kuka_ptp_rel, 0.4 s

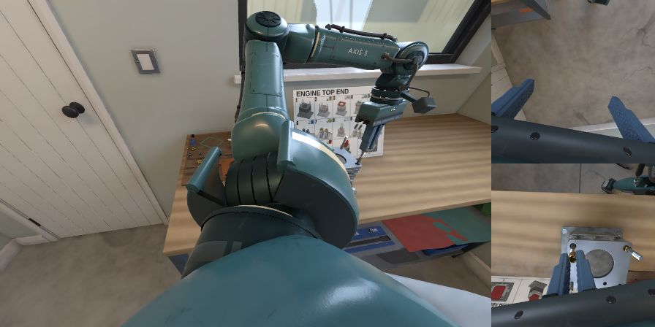R joints 152 60 34 99 -121 -80 -118, -206 -544 194, -7 9 -99, 80 60 0, 11. L joints 114 18 -99 80 -68 93 -119, 488 53 224, 0 0 -100, 0 100 0, 110. Torso joints 367. Base. Head -77 40. Camera 48 -83 455, 17 -75 -64, -98 -22 0

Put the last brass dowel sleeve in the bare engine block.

R: PTP_REL {A1 0.00, A2 0.53, A3 0.70, A4 -0.08, A5 0.22, A6 0.62, A7 0.17}
R: GRIP(0.5)
L: PTP_REL {A1 0.05, A2 -0.10, A3 0.02, A4 0.01, A5 0.01, A6 0.03, A7 0.10}
